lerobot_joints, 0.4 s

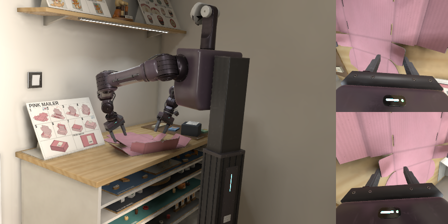R joints 70 29 -88 54 -63 15 111, 584 -146 56, -2 44 -90, -4 90 44, 65. L joints 69 36 -89 65 -59 12 120, 569 155 57, 2 -44 -90, -4 90 -44, 64. Torso joints 769. Base. Camera -1112 1118 569, 78 -60 -18, -60 -79 7
{"right_j1.pos": 69.7, "right_j2.pos": 29.4, "right_j3.pos": -88.4, "right_j4.pos": 54.3, "right_j5.pos": -63.4, "right_j6.pos": 15.0, "right_j7.pos": 111.2, "right_grip.pos": 59, "left_j1.pos": 69.1, "left_j2.pos": 35.9, "left_j3.pos": -89.3, "left_j4.pos": 64.7, "left_j5.pos": -59.1, "left_j6.pos": 12.3, "left_j7.pos": 119.7, "left_grip.pos": 58, "t1.pos": 769.4, "forward.pos": 0.0, "left.pos": 0.0, "turn_left.pos": 0.0}

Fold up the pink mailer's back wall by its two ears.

{"right_j1.pos": 69.9, "right_j2.pos": 27.9, "right_j3.pos": -88.4, "right_j4.pos": 55.0, "right_j5.pos": -63.8, "right_j6.pos": 12.4, "right_j7.pos": 113.1, "right_grip.pos": 54, "left_j1.pos": 69.5, "left_j2.pos": 33.8, "left_j3.pos": -89.4, "left_j4.pos": 64.6, "left_j5.pos": -59.9, "left_j6.pos": 10.1, "left_j7.pos": 121.3, "left_grip.pos": 56, "t1.pos": 769.5, "forward.pos": 0.1, "left.pos": 0.0, "turn_left.pos": 0.0}
